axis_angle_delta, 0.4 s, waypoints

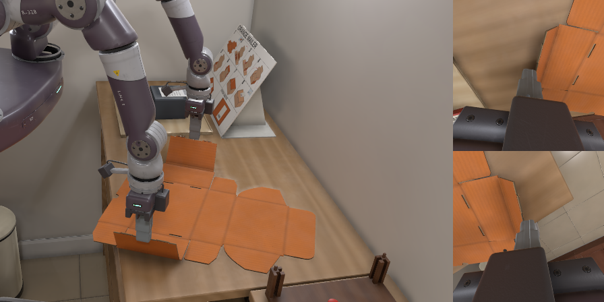R 428 -243 97, 0 -1 -100, -12 -99 1, 0. L 484 225 96, 0 1 -100, -11 -99 -1, 0. Base. Camera 574 -1072 788, 0 87 -49, 99 5 11

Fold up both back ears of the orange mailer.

right position: 5.1 2.5 1.9; rotation: 0.98 0.18 0.09 0.5
left position: 4.3 -3.7 1.9; rotation: -0.88 0.47 -0.10 0.6
base: 0.0 0.0 0.0
